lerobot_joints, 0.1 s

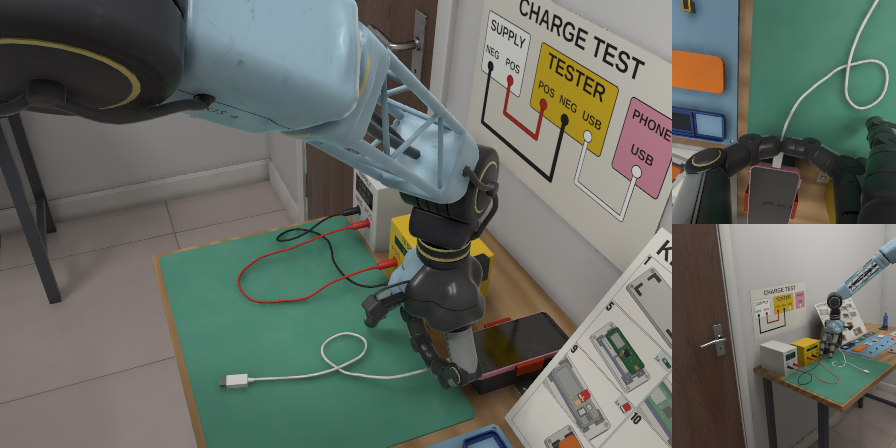R joints 41 62 50 102 -68 51 -60, 727 -83 43, 2 -6 -100, -23 97 -6, 0, tips 0 -15 158, 30 110 168, 0 6 160, -30 110 168. Torso joints 563. Camera 480 -601 692, 18 78 -60, 97 -22 0
{"j1.pos": 41.1, "j2.pos": 62.4, "j3.pos": 50.0, "j4.pos": 102.1, "j5.pos": -67.8, "j6.pos": 50.7, "j7.pos": -59.8, "grip.pos": 0, "thumb_x.pos": 0.0, "thumb_y.pos": -14.8, "thumb_z.pos": 158.2, "index_x.pos": 30.3, "index_y.pos": 110.1, "index_z.pos": 168.3, "middle_x.pos": 0.0, "middle_y.pos": 5.7, "middle_z.pos": 160.3, "ring_x.pos": -30.3, "ring_y.pos": 109.6, "ring_z.pos": 167.9, "t1.pos": 562.7}

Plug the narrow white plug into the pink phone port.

{"j1.pos": 41.1, "j2.pos": 62.4, "j3.pos": 50.0, "j4.pos": 102.2, "j5.pos": -67.9, "j6.pos": 50.6, "j7.pos": -59.7, "grip.pos": 9, "thumb_x.pos": 0.0, "thumb_y.pos": -19.1, "thumb_z.pos": 157.7, "index_x.pos": 30.3, "index_y.pos": 124.2, "index_z.pos": 156.7, "middle_x.pos": 0.0, "middle_y.pos": 18.0, "middle_z.pos": 159.9, "ring_x.pos": -30.3, "ring_y.pos": 121.6, "ring_z.pos": 159.3, "t1.pos": 562.7}
